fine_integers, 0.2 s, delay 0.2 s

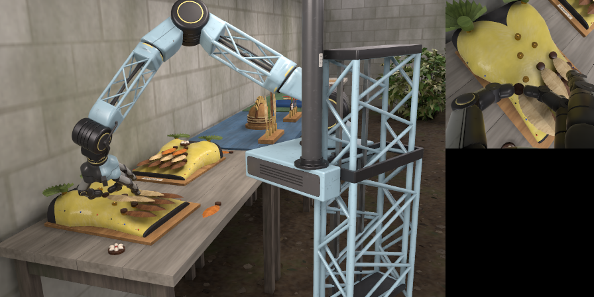R 515 542 923, 52 -27 -81, -27 -95 15, 16, tips 0 -22 159, 30 100 175, 0 17 161, -30 94 176. Base. Camera -791 1042 1399, 77 -58 -25, -61 -79 -4
51547,54210,92308,27762,-3184,8457,1559,0,-2229,15894,3034,9950,17488,0,1660,16052,-3034,9399,17596,0,0,0

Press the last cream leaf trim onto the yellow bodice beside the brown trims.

51370,50001,91926,27536,-3543,8335,98,0,-618,14937,3034,9926,17501,0,-792,14551,-3034,9406,17587,0,0,3
